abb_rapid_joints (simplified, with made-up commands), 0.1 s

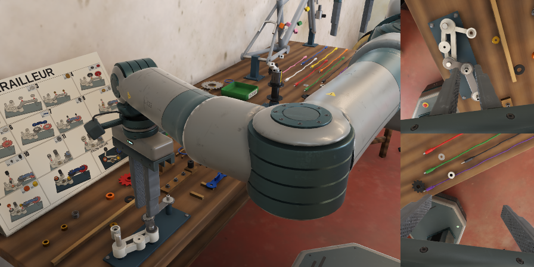R joints 108 95 -79 130 -72 113 -107, 326 -500 1009, 0 0 -100, -56 -83 0, 128. L joints 103 91 -105 116 89 -88 102, 415 560 850, 0 0 -100, 98 -22 0, 27. Torso joints 609. Base. Camera -7 1002 1323, 49 -74 -46, -83 -55 0
T_ROB_R: MoveAbsJ [108.4,94.6,-79.5,130.0,-71.7,112.5,-106.7], v10, fine, tool0;
T_ROB_R: g_MoveTo 128.0;
T_ROB_L: MoveAbsJ [102.9,91.2,-105.1,115.5,88.8,-88.1,101.9], v10, fine, tool0;
T_ROB_L: g_MoveTo 27.2;
Set_torso [608.7];
Set_base [0.0,0.0,0.0];

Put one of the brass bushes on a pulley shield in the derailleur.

T_ROB_R: MoveAbsJ [108.4,94.5,-79.5,130.0,-71.7,112.5,-106.7], v10, fine, tool0;
T_ROB_L: MoveAbsJ [103.2,88.6,-103.2,108.4,90.3,-90.0,81.8], v300, fine, tool0;
